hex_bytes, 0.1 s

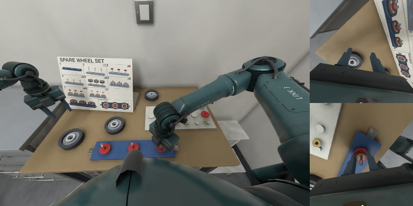R 31 446 189, -1 100 0, 68 0 -74, 32. L -447 378 320, 1 100 0, 74 0 67, 55. Base. Head -10 45. Camera 483, 0 70 71, 100 0 0

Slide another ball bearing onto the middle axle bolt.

8037FB79F800800800B648008008008008008007F8800800800800800
